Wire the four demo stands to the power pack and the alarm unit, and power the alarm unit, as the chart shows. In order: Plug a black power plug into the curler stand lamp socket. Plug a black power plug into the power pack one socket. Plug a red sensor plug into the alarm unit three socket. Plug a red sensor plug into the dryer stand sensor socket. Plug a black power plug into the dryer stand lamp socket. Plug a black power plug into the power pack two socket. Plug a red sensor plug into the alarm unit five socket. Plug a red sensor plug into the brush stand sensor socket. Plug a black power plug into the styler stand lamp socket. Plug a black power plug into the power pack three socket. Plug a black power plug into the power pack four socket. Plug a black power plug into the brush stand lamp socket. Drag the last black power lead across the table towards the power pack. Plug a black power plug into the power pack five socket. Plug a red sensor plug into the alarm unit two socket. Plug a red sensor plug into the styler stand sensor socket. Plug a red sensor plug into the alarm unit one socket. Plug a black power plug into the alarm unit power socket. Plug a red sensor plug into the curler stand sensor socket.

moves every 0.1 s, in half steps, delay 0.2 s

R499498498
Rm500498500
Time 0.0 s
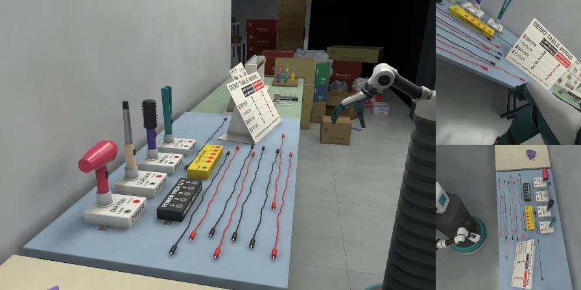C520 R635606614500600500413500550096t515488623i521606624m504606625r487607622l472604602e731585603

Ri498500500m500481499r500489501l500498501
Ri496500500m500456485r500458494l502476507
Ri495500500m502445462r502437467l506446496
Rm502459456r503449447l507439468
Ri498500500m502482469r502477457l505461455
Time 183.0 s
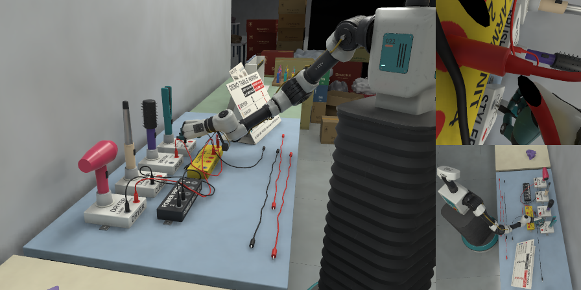C520 R465624623452546574415496447000t518536606i518558607m506545562r490543556l478542550e581572616

R503508498i502492495
R503506498t502509496i502490494
Rt502510495i502489493
R502502499t503512494i503487492
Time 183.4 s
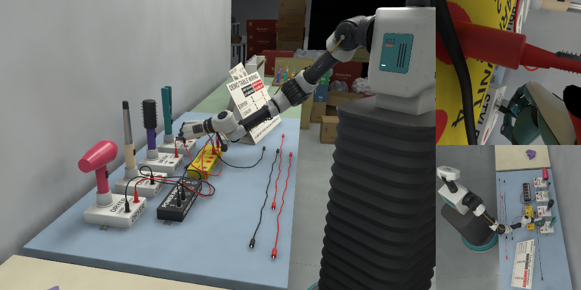C520 R465625624452546574415496447001t518536606i518558607m506545562r490543556l478542550e580572615

Rt503513493i503486491
R504502499t503515492i503485490
hold
hold
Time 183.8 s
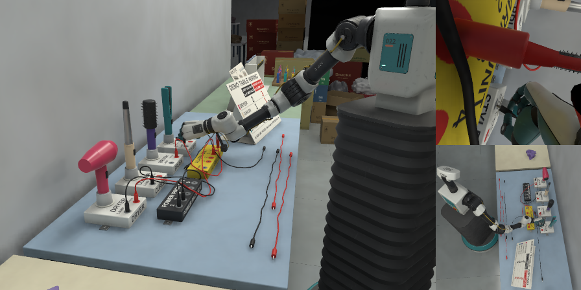C520 R465625624452547574415496447000t518536606i519558607m506545562r490543556l478542550e580572615

hold
hold
R505502496
R508500494
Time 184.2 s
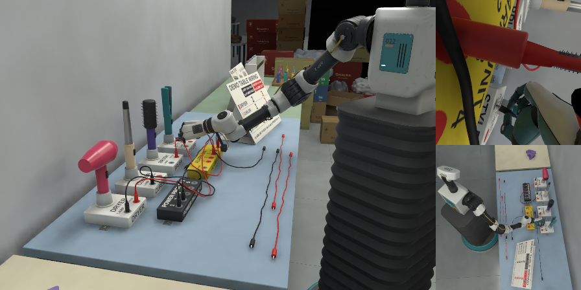C520 R465625624452546574415496447000t518537606i519558607m506545562r490543556l478542550e580572615

R510500490
R509498488
R509498488
R509498486
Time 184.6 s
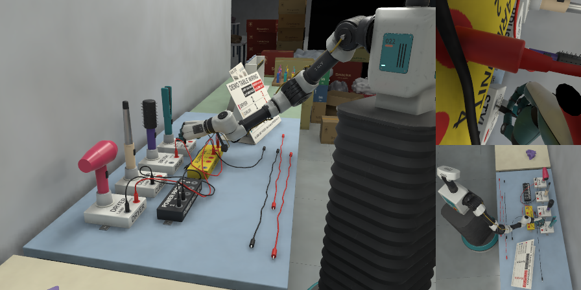C520 R465625623452546574415496447000t518537606i520558607m506545562r490543556l478542550e581572616

R509498486t503513493
R509500486t503514493
R509502488t503515492i502484489
hold
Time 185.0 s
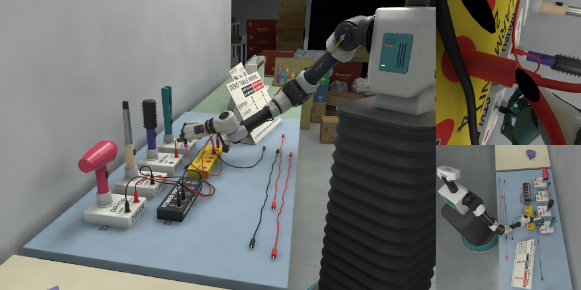C520 R467625621452546574415496447000t518537606i520558607m506545562r490543556l478542550e582573616

R504500495
hold
hold
R503502498
